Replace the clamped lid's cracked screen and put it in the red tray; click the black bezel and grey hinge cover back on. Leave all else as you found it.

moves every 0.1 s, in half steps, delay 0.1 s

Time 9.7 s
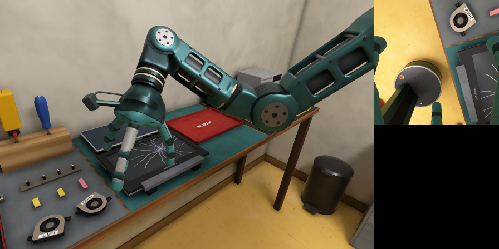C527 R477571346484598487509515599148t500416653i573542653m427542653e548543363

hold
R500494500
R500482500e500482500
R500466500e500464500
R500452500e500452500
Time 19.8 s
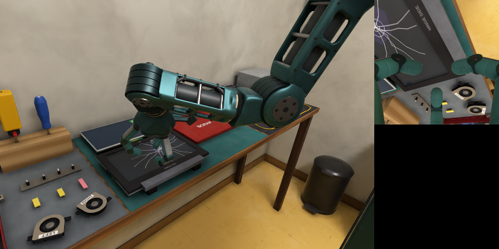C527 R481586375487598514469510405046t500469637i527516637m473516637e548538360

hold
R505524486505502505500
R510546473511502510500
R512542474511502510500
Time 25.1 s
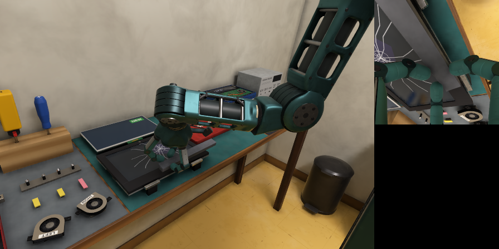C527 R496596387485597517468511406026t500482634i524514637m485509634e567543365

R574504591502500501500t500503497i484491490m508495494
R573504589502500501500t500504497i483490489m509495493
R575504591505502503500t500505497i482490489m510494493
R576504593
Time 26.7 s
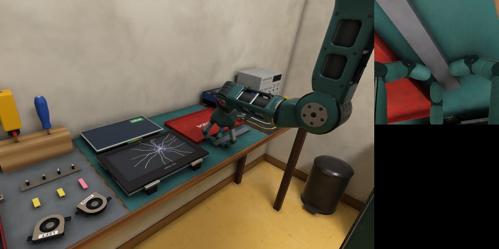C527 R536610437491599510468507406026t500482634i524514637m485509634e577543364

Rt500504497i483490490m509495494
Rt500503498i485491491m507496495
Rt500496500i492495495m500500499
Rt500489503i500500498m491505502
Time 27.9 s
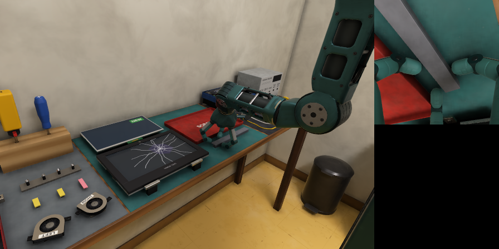C527 R536608437491599510467507406047t500469637i527516636m472516637e578543364

R482464494484516512500
R473480492480522517500
R469488491478526518500
R471488491478526518500
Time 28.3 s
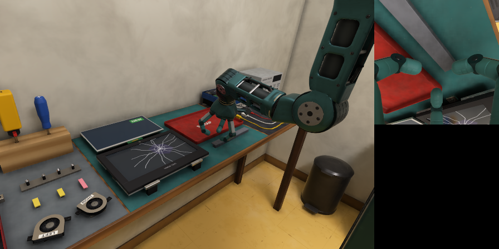C527 R532602435482598501456493410047t500469637i527516636m473516636e575543367

R471488491476526518500
R473488490476524520500
R473488490478524520500
R473488490478524520500
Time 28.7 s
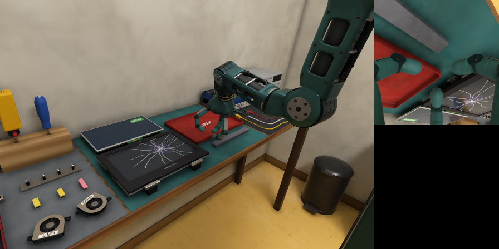C527 R526599432469594490443473422047t500469637i527516636m473516636e572543371

R470488489478526518500
R470488489476526518500
R472488488478524518500
R473488490478524520500
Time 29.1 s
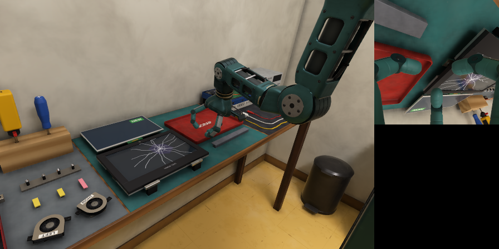C527 R520597430454587482435453440047t500469637i527516636m473516636e570542375

R472488488478524520500
R472488488476526520500
R470488489476524518500
R470490489478524518500
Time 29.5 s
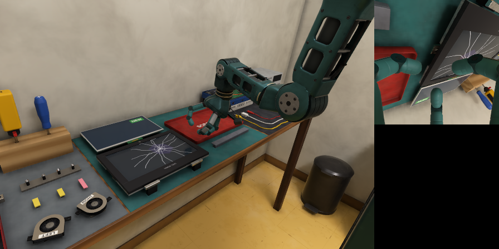C527 R513594427439576479434436460047t500469637i527516636m473516636e570542376

R470490489478524520500
R477492489481522517500
R486494493488514511500
R495496497495506503500
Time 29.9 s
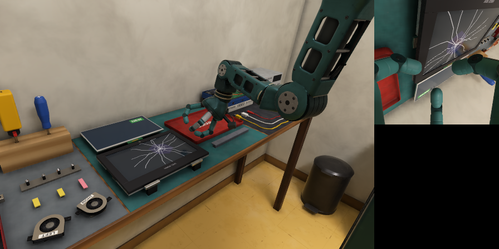C527 R508592425428566479437425479047t500469637i527516636m473516636e570542376

hold
hold
hold
R498518499t500496505i505503508m495503508
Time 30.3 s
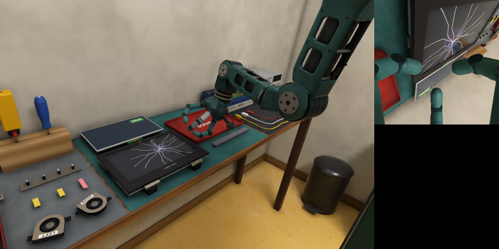C527 R507591425427565479438424482047t500469637i527516636m473516636e571542376

R495534497t500491510i508504511m492504511
R495542495500500502500t500492509
R495540495m497502504
R489526488
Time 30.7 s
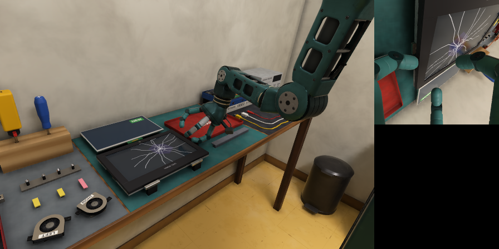C527 R506598424426564479439423482064t500460646i535520647m465520647e570542376

R482510484
R487502487
R495500495
R500492498
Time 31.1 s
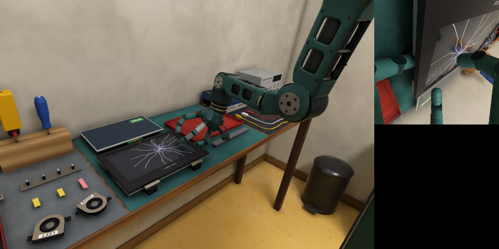C527 R504600422426564479439423482064t500460647i535520647m465520647e570542375

R500484500
R500480500
R500478500
R500478500t500505499
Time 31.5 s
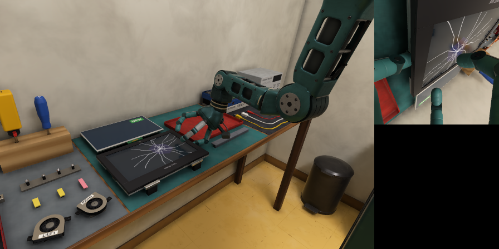C527 R504598422426564479438423482068t500454648i535520647m465520647e571542375

R500480500t500506499
Rt500506498
Rt500506499
Rt500501500
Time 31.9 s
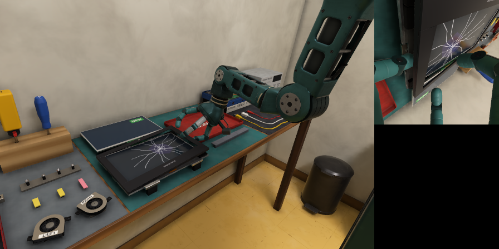C527 R504594422426564479439423482064t500460647i535520647m465520647e571542375

Rt500499501
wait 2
Rt500499500
R502510500
R504528501
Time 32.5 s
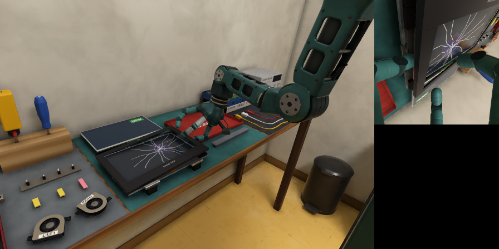C527 R504595422426564479439423482064t500460647i535520647m465520647e570542375

R508532508
R516518515
R516492517500500498500t500491503
R512460514501498496500
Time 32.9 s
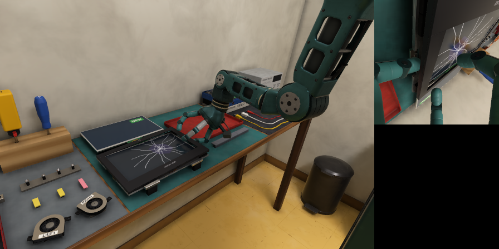C527 R506599424426564479438423482063t500462647i535520647m465520647e570542376

R506452507506494490500t500499500
R502472500512488481500
R499496494514486474500
R495506495516484471500
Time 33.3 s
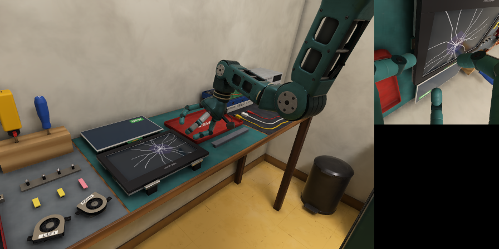C527 R508592425434572479432431475065t500459647i535520647m465520647e569542377

R495510495515484470500
R495508497515484470500
R497508495516484471500
R497510495516484471500
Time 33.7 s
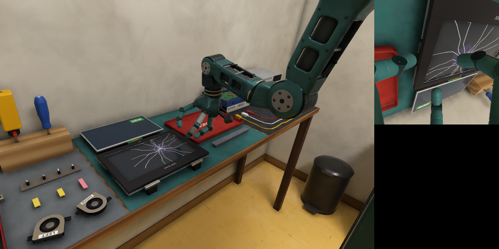C527 R507594424453586482423450460065t500459647i535520647m465520647e564541378

R497510495518484471500
R497508495517484469500
R496510493515484470500
R494510493516484471500
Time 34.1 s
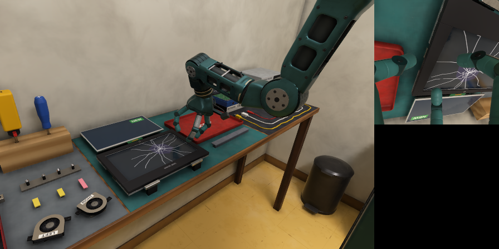C527 R507596423474596488420472446065t500459647i535520647m465520647e559540379

R496510493516484471500
R497508495515484470500
R497508495512486474500
R497506497509490486500
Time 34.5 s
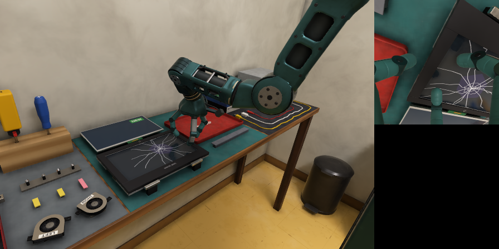C527 R507598422496600497424495435065t500459647i535520647m465520647e553539379

hold
hold
R502500500500500500500
R500500500
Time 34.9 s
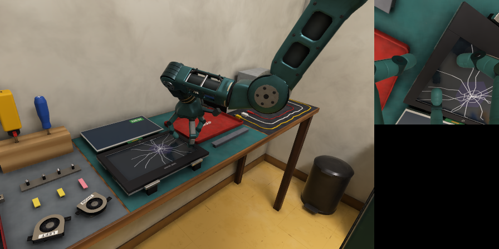C527 R507599422499600500426500433065t500459647i535520647m465520647e552538378

hold
R500502500t500505495i495497493m504497493
R502508500t500506493
R502516500500502500500i496498493m504498493
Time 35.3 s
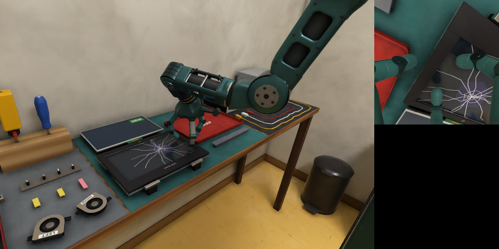C527 R507600422500600500426500433056t500464643i531518642m469518642e552539378

R502520500t500502496i496498494m504498494
R500520500
R500520500t500501498
R500516500t500501497
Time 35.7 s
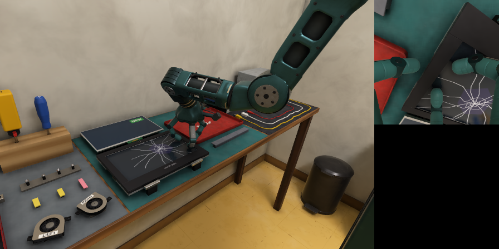C527 R507604422500600500425500434049t500466639i527516636m472516636e552538379

Rt500503497
Rt500501502i497498500m503498500
Rt500505501i492495497m509495497
Rt500509498i486492493m514492493
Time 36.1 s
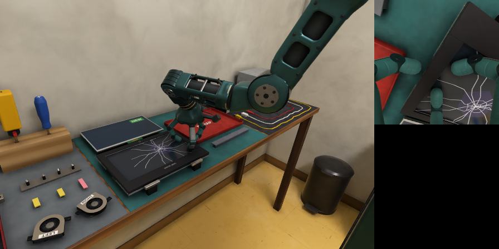C527 R507604421499600500425500434045t500468638i526515635m474515635e552538379

Rt500506496i491495496m509495496
Rt500505495i494496499m506497499
Rt500502498i497498501
Rt500503499i496498501m504498501
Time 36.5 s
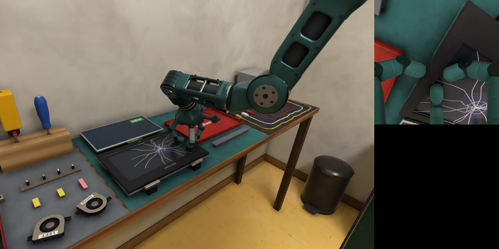C527 R507605421500600500425500434025t500475634i516509632m484509633e552538379

Rt500504500i496497500m505497500
Rt500505499i495497498m506497498
R500498502t500505499i494497498
R500492502t500506499i494496497m506496497
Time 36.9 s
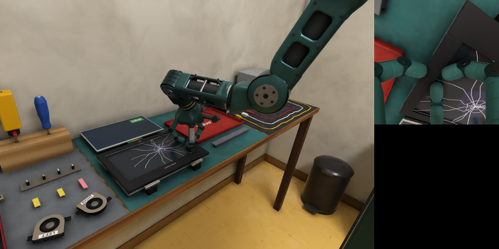C527 R507605421500600500425500434023t500476635i515509634m485509634e552538379

R498486500
R497480497499500502500
R495474495495500505500
R497470497492500508500
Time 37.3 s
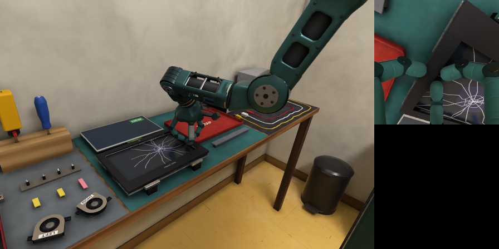C527 R506601421498600499425498434013t500480635i510506632m489506632e552538378

R498474499494500508500t500501502i506504505m494503504
R500486500
hold
hold
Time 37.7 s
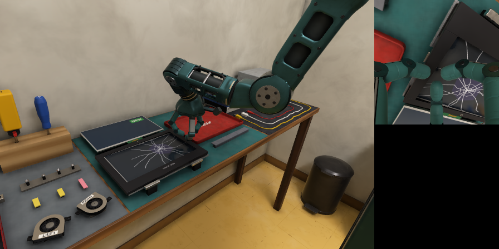C527 R506597421495600496425494434020t500481637i515509636m484509636e553539378

hold
R500502502501500498500t500498500i502501500m498501501
R500506502505500495500t500493500i506504500m494504500
R500506502507500494500t500488500i510506500m490506500
R500506500507498494500
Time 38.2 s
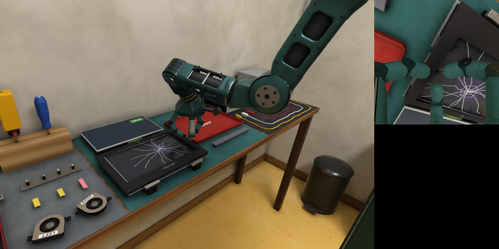C527 R506598421497600498425497434029t500477637i519511637m481511636e552539378

R500508500505498495500
R498508500505500495500
R498508500
R500508500
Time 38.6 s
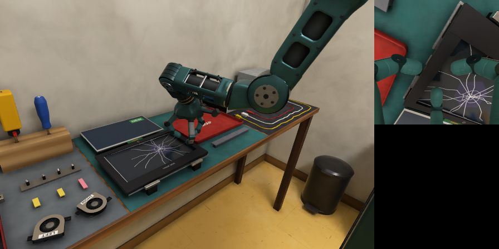C527 R506600421501600502426502433045t500469637i526515637m474515636e551538378

R500512500
R502514500
R500514500
R500514500
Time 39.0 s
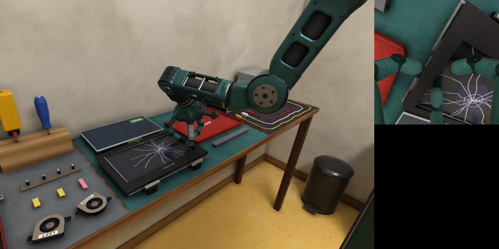C527 R506602421501600502426502433045t500469637i526515637m473515636e551538378

hold
hold
hold
Rt500504500i495497500m505497500
Rt500509500i490494500m510494500
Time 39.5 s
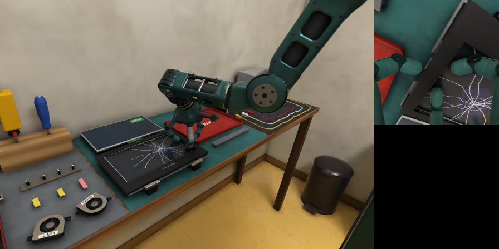C527 R506603421501600502426502433045t500469637i526515637m474515636e551538378

Rt500511500
Rt500504500i495497500m504497500
Rt500499500i497498500m503498500
Rt500499498i497498498m503498498
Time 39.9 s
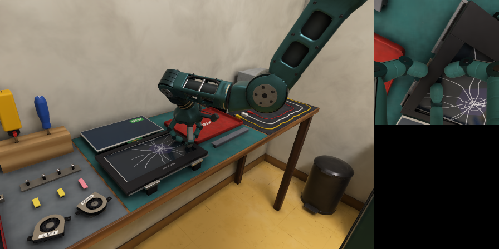C527 R506603421501600502426502433027t500477637i518511637m481511637e551538378

Rt500502497i494497496m506497496
Rt500505497i493496495m507496495
Rt500503498i496497497m504498497
Rt500503499i497498499m503498499
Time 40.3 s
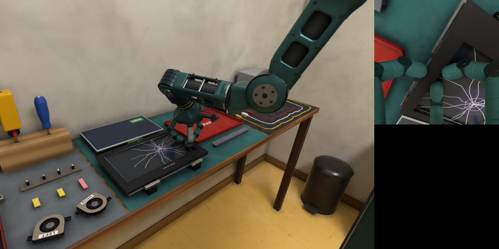C527 R506604421501600502426502433022t500476635i514508635m485509635e551538378

R500498500
R500492500
R500486500498500500500t500504499
R500482498497500503500
R500478498493500506500
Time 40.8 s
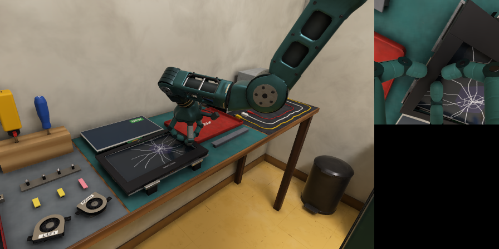C527 R506601421500600501425501433022t500477636i514508636m485509636e551538378

R500474498490500509500
R500476500490500509500
hold
R502498500499500502500
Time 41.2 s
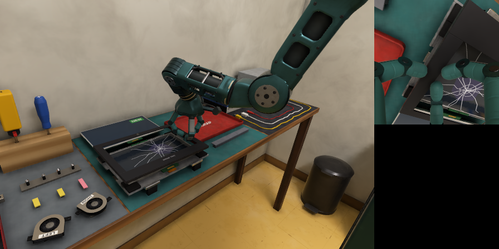C527 R506597421495600495426493433022t500477636i514508636m485509636e553539379

hold
hold
R542502521
R584504541502500501500
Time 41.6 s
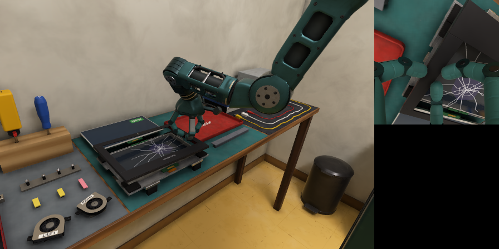C527 R508597422495600496426493433022t500477636i514508636m485509636e555539378

R610504554
R610502554504500501500
R607504552
R605506551504500499500
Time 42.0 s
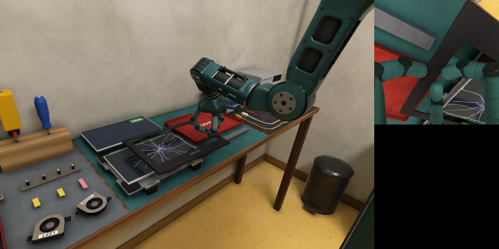C527 R531598433494600497426494433022t500477636i514508636m485509636e567542375

R605506553504500499500
R605504553504500501500
R607504552504500501500
R607504552
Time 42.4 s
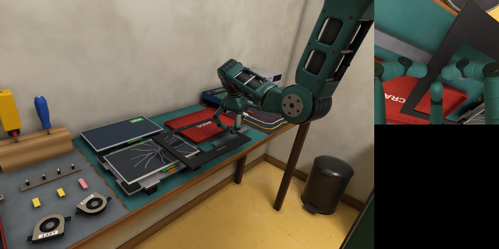C527 R552599444493600499426494433022t500477636i514508636m485509636e573543373

R607504552504500499500
R606504555504500499500
R606506555506500499500
R601508552506500501500
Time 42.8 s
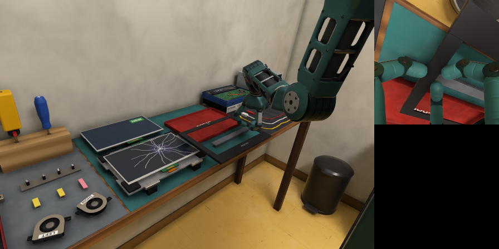C527 R574600454493600502426496433022t500477636i514508636m485509636e575542376

R573528536510500506500
R540544519513500509500
R514546505
R502532501505502503500
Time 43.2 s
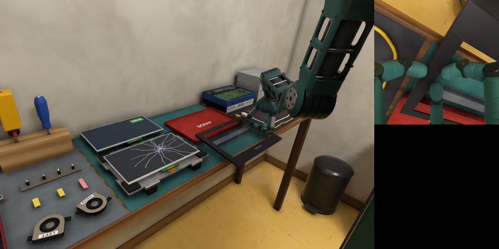C527 R584607460488599507426496433022t500477636i514508636m485509636e577542378

R498516500
hold
hold
hold
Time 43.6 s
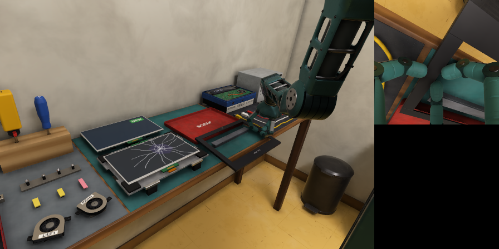C527 R584609460488599509426497433022t500477636i514508636m485509636e577542378

Rt500503499i498499498m502499498
Rt500499500i504502500m496502500
Rt500494501i510506500m490506500
Rt500492502i512507501m488507501
Rt500493501i511506501m489507501
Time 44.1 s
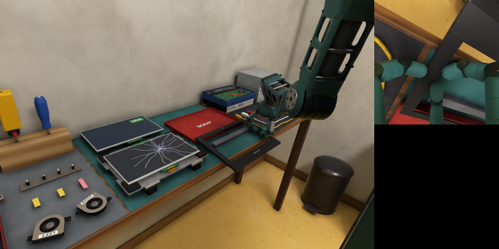C527 R584609460488599509426497433031t500474636i519511636m480511636e577542378

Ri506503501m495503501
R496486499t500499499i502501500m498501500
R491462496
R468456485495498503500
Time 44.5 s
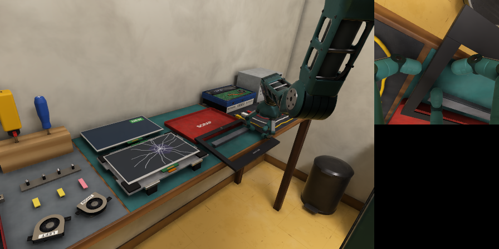C527 R584608460488599509426497433046t500468637i527516637m473516637e577542377

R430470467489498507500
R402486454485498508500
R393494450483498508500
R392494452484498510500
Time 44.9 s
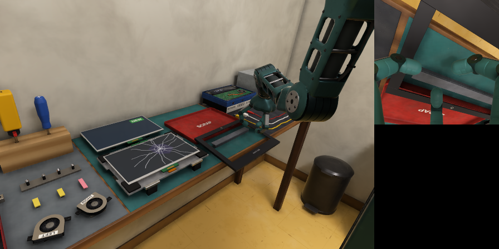C527 R569602452484599501427489433046t500469636i527516636m473516636e575543374

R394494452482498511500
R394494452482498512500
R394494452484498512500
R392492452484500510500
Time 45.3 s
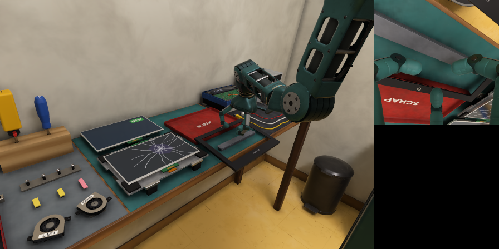C527 R547601442477597490429477434046t500469636i527516636m473516636e572542375

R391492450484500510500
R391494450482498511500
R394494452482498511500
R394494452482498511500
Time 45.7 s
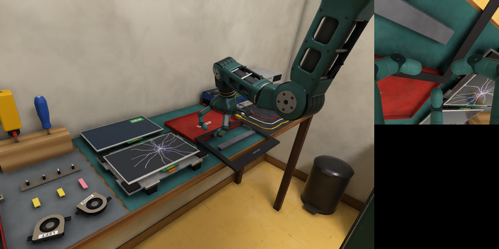C527 R525599431472594479431465437046t500469636i527516636m473516636e566541379

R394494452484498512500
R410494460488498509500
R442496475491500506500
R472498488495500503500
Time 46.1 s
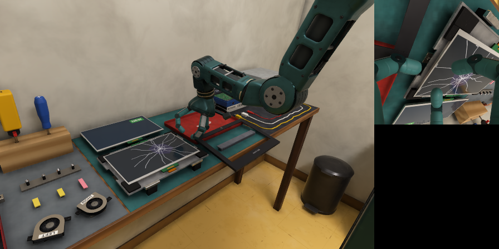C527 R505598422467589470434455440046t500469636i527516636m473516636e559540382

R491498496
hold
hold
hold
